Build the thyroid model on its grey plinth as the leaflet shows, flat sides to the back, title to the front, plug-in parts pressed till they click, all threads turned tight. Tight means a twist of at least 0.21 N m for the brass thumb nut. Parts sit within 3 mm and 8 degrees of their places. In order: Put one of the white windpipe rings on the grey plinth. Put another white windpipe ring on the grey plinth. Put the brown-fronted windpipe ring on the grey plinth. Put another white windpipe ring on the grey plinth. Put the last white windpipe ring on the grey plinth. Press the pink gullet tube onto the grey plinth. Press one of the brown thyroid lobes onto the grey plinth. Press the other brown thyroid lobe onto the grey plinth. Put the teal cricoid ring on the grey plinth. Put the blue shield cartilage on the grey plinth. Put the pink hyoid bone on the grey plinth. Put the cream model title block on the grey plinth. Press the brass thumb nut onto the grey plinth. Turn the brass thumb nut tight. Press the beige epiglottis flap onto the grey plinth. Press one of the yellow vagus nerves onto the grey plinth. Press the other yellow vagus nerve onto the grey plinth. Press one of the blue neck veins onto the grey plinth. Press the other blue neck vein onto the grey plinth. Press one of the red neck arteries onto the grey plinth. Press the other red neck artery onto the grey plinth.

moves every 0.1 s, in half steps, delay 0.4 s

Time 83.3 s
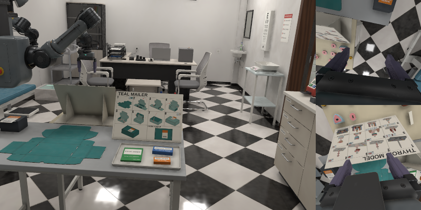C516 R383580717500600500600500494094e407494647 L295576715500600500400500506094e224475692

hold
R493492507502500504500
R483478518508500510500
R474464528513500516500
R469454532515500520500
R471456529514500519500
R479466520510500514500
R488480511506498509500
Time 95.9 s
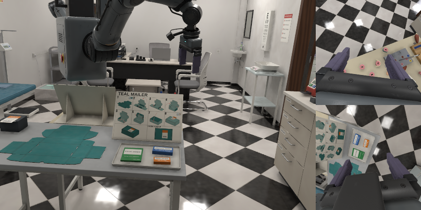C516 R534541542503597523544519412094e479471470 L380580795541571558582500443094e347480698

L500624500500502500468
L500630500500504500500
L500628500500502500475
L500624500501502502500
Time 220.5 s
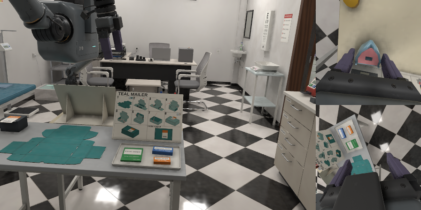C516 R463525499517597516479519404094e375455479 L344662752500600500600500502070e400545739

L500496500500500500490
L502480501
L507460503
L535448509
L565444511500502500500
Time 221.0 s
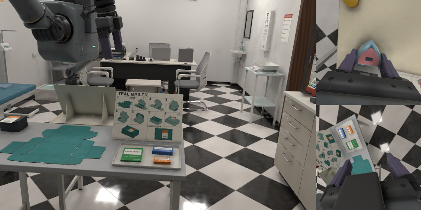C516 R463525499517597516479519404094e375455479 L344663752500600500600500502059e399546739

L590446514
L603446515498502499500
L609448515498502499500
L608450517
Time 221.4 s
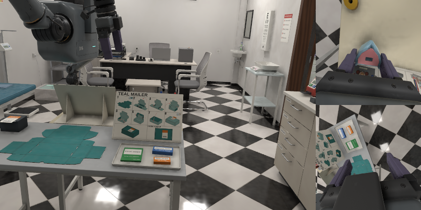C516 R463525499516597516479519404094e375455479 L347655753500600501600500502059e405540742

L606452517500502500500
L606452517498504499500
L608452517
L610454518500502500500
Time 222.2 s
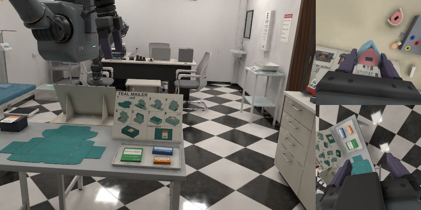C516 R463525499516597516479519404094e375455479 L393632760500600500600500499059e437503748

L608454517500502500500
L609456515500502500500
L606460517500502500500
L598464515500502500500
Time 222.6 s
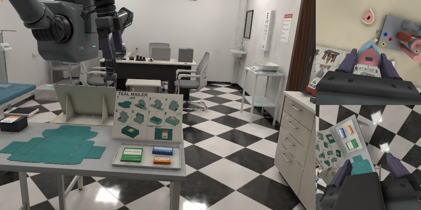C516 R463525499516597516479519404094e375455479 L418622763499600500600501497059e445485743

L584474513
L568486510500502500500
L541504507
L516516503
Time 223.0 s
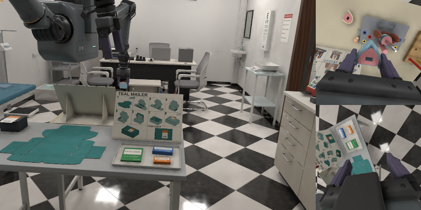C516 R463525499516597516479519404094e375455479 L442612766499600500600501495059e449473736

L504514500
L500504500501500498500
hold
L500500500
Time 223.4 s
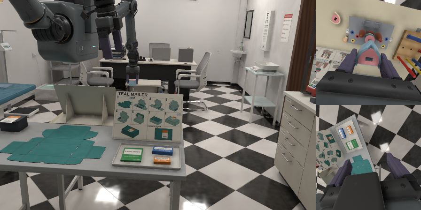C516 R463525499517597516479519404094e375455479 L457609769499600500600501494059e451471735

hold
L500504500
L500508500
L500512500498500499500
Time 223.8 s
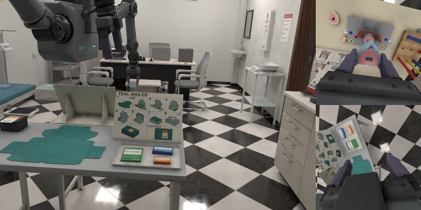C516 R463525499517597516479519404094e375455479 L457611769500600500600500494059e451472735

L500516500
hold
L500502500
hold
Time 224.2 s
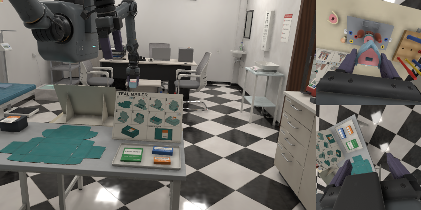C516 R463525499517597516479519404094e375455479 L457612768500600500600500494059e451473736

hold
L500518500
L500536500
L499546502
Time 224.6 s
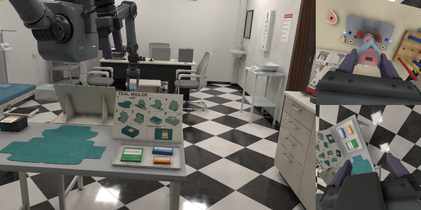C516 R463525499517597516479519404094e375455479 L457614768500600499600500494059e450475737

L500548504
L500554504
L499558506502500501500
L498550505
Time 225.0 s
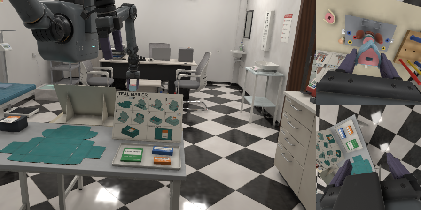C516 R463525499517597516479519404094e375455479 L457619768500600499600500494059e450478739

L498534505
L499516506
hold
hold
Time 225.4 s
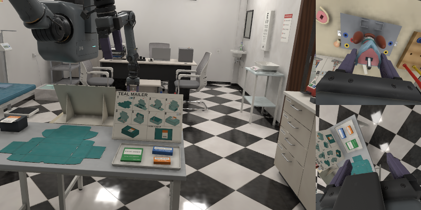C516 R463525499517597516479519404094e375455479 L457632768500600499600500494059e448489743

L499500506500500500510
hold
hold
hold
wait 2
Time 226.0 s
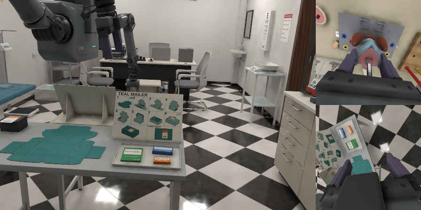C516 R463525499517597516479519404094e375455479 L457635768500600499600500494059e446494744

L498488499
L500468500
L501440503500502500500
L502414501500506500500
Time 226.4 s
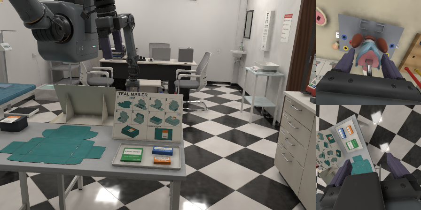C516 R463525499517597516479519404094e375455479 L457635769500600499600500494069e446494744

L484406506500514500500
L459412514500520500500
L430450524500522500496
L410506530497524501500
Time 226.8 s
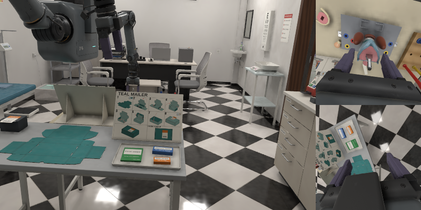C516 R463525499517597516479519404094e375455479 L457628769500600499600500493069e448487742

L400548532497526501491
L403566531500528500500
L408574529500528500500
L413578529500528500500
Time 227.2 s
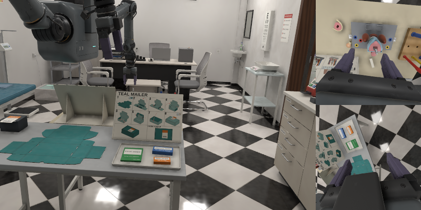C516 R463525499517597516479519404094e375455479 L449611772500600500598500480069e450473736

L421582526501526498500
L434588521503522499500
L454588515502516501500
L479580508502512501500
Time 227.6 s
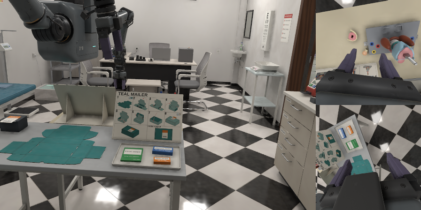C516 R463525499517597516479519404094e375455479 L428624780500600499592500460060e444489744

L494564504502508501500
L500544500500504500500
L502526501
L502510501
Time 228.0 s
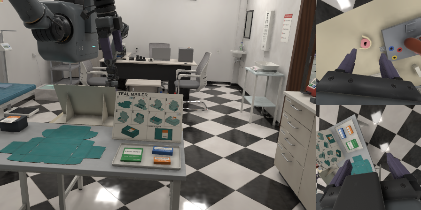C516 R463525499517597516479519404094e375455479 L413643785500600499583500445060e435510748

hold
L500500500
hold
L501508498
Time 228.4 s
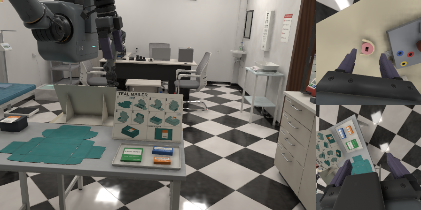C516 R463525499517597516479519404094e375455479 L412654785500600499581500441060e431520748

L503522499503500499500
L501536498
L500542500
L500538500
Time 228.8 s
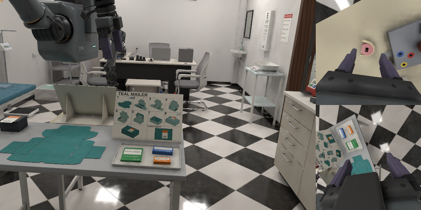C516 R463525499517597516479519404094e375455479 L412654785500600499581500441060e431520748

L500528500
L500518500500500500460
L502508501500500500460
L500502500500500500460
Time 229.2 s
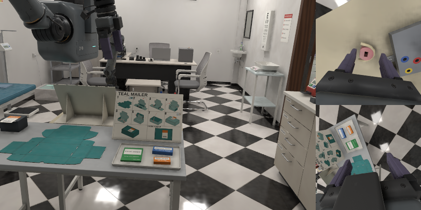C516 R463525499517597516479519404094e375455479 L412662785500600500581500441060e428527747

hold
hold
L500498500500500500460
L500498500500500500460
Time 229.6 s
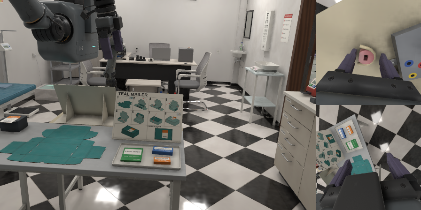C516 R463525499517597516479519404094e375455479 L412665785500600500581500441060e426531746

L500500500500500500490
L500490500500498500490
L500470500500494500490
L504446502500482500500
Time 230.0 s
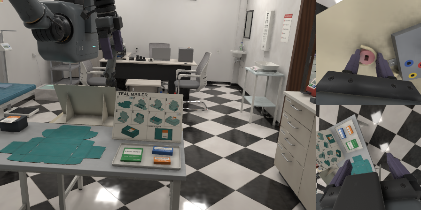C516 R463525499517597516479519404094e375455479 L412665785500600500581500441042e426531746

L506428501500464500500
L515424496500448500500
L527428492500440500500
L537436490498436499500
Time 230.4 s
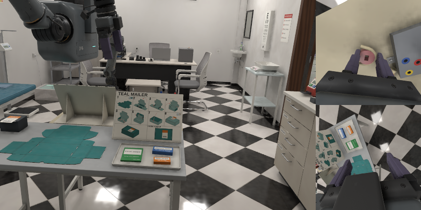C516 R463525499517597516479519404094e375455479 L412661785500600500583500445042e428528747

L542444488498434499500
L545452487500436500500
L545456487500436500500
L545456487498434499500
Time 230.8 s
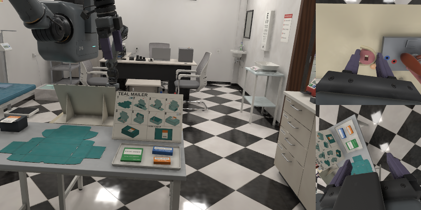C516 R463525499517597516479519404094e375455479 L416646784500600501597500476042e435511748

L547458488498434499500
L548460486500436500500
L548460486500436500500
L550458487498434499500
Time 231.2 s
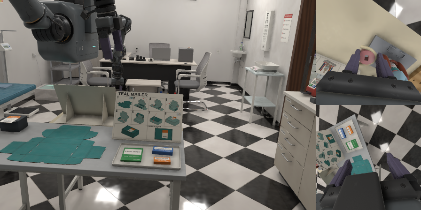C516 R463525499517597516479519404094e375455479 L427633781500600501595499532042e441498747

L554458487498434499500
L557456484500436500500
L558456482500440500500
L557460484498448499500e502464486
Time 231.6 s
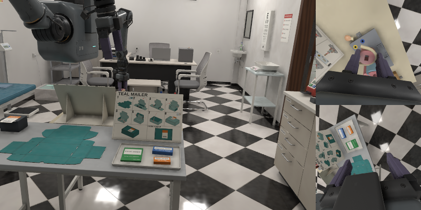C516 R463525499517597516479519404094e375455479 L438624778500600501567499574042e443487744

L555468485497456501500
L542486488499470502500
L522510494500484500500
L505518498
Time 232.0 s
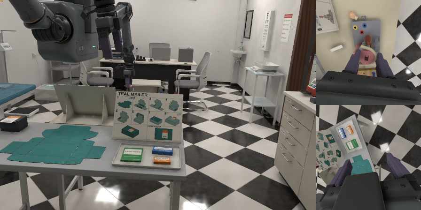C516 R463525499517597516479519404094e375455479 L450614774501600501525499597042e442477741

L501510498
hold
hold
hold
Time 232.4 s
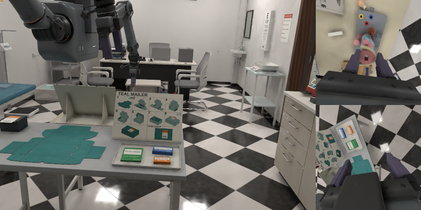C516 R463525499517597516479519404094e375455479 L457613772500600500506500600042e443474740

L496502498
L495504498
hold
L500504500
L500510500
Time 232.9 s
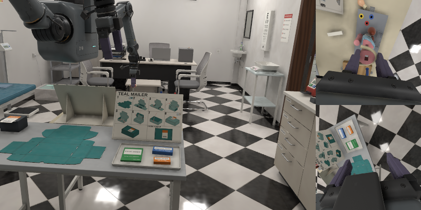C516 R463525499517597516479519404094e375455479 L458614772500600500506500600042e443475740

L500516500
L500512500
hold
hold
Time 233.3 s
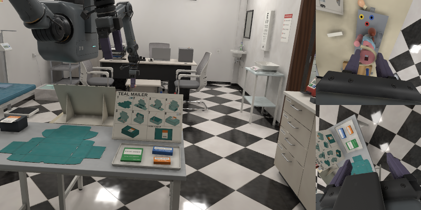C516 R463525499517597516479519404094e375455479 L457615771500600500506500600042e443476741

L500512500
L497526501
L497534501
L499534502
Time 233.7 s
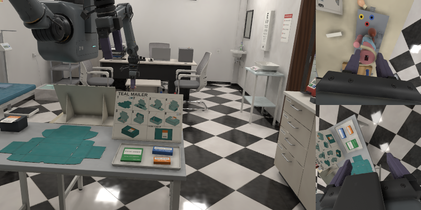C516 R463525499517597516479519404094e375455479 L457617771500600500506500600042e443478741

L499528502
L497522503
L492514503
hold
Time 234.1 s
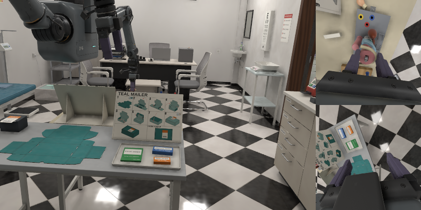C516 R463525499517597516479519404094e375455479 L457623771500600500506500600042e442482743

hold
L492500503501500503515
hold
hold
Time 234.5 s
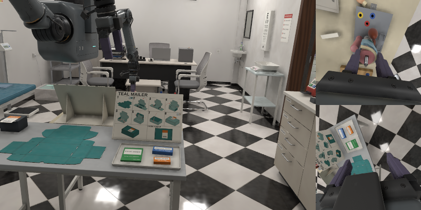C516 R463525499517597516479519404094e375455479 L457627771501600500506500600042e442487744

hold
L500500500
hold
L500490500
L500470500
L504448495500506500500
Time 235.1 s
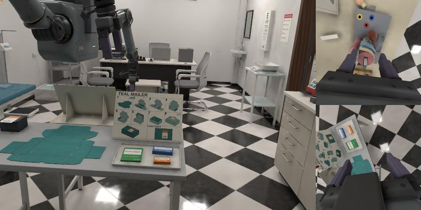C516 R463525499516597516479519404094e375455479 L456627772500600500506500600057e442487744

L511432490500516500500
L526450472500528500500e518450475
L545494448500542500500
L553532429499552502490
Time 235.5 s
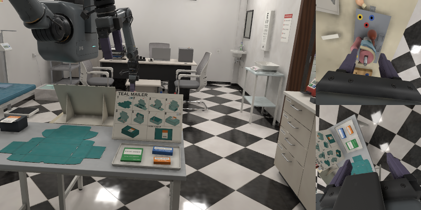C516 R463525499517597516479519404094e375455479 L456624772500600500506500600057e442484743

L547550429499556502500
L532558429500558500479
L515560428500560500500
L495560428500560500482
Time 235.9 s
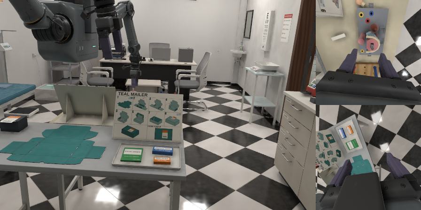C516 R463525499517597516479519404094e375455479 L462615765500600501528499596057e446475739

L475558428498558499500
L462556433498554499500
L456554437501548498500
L461552445501538498500
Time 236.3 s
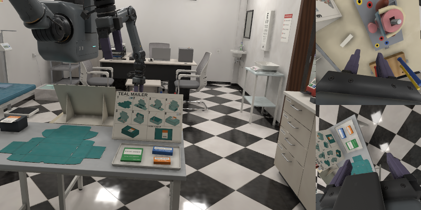C516 R463525499516597516479519404094e375455479 L469625751500600500562500578043e449485741

L469548460500528500500
L482542477500518500500
L493534490500508500500
L499522497
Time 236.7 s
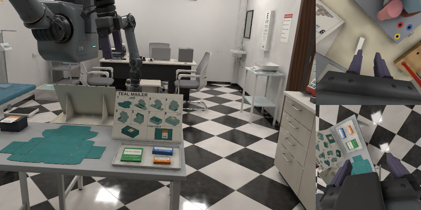C516 R463525499516597516479519404094e375455479 L462640734500600500591500541032e447497744

L500508500500502500500
hold
hold
L502516501
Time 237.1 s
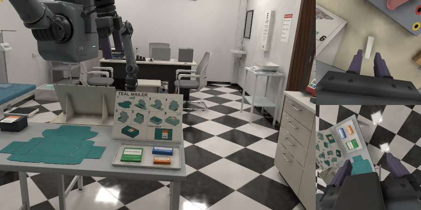C516 R463525499517597516479519404094e375455479 L457649728500600500596500527032e442508747

L502534501
L501544498
L503546499
L502538501500498500500
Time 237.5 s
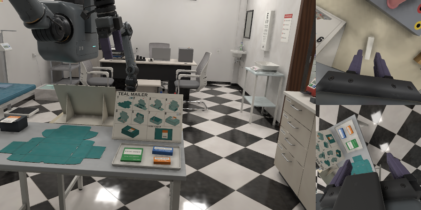C516 R463525499517597516479519404094e375455479 L457651728500600500597500526032e442509747

L500526500500498500468
L500512500
hold
hold
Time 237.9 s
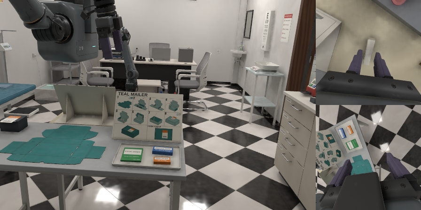C516 R463525499517597516479519404094e375455479 L458660728500600500597500526032e437520747

hold
L500500500
L500498500500502500500
L500484500500504500500
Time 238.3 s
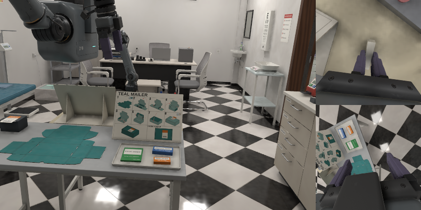C516 R463525499517597516479519404094e375455479 L458663728500600500596500527017e435524747

L500470500500508500500
L501468503500524500500
L502472501500538500500
L500482500500544500500
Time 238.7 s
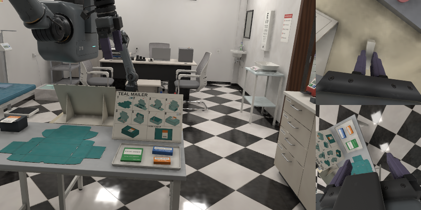C516 R463525499517597516479519404094e375455479 L458662728500600500597500526017e435524747

L500494500500546500500
L498508499500540500500
L500518500500532500500
L501522498500520500500
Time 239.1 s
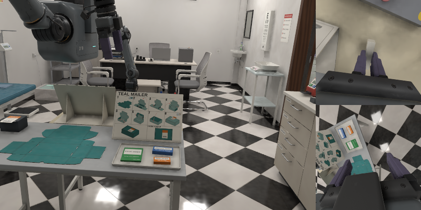C516 R463525499517597516479519404094e375455479 L458656728500600500600500505017e438516747

L500520500500508500500
L500512500
L500504500
hold
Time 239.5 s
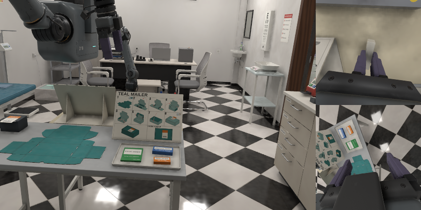C516 R463525499517597516479519404094e375455479 L458658728500600500597500477017e438517747

hold
L500510500
L500518500
L500514500
hold
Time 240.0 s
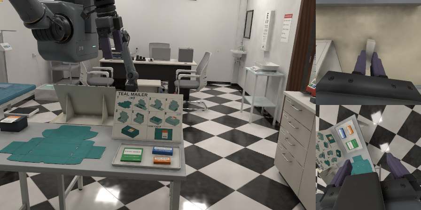C516 R463525499517597516479519404094e375455479 L458660728500600500597500475017e436521747

hold
hold
L500500500500502500511
hold
